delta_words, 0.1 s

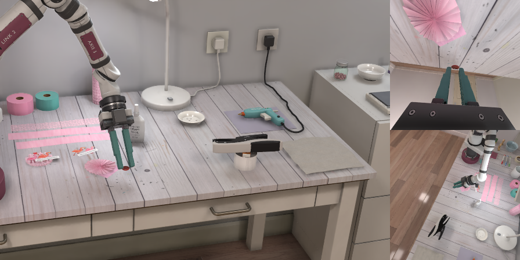R -131 837 1440, 27 76 -60, 91 0 41, 19. Camera 889, 2 45 89, 100 -5 0

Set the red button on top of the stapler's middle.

R right 37 up 25 away 14 tipnear 1 ccw 10 close 19
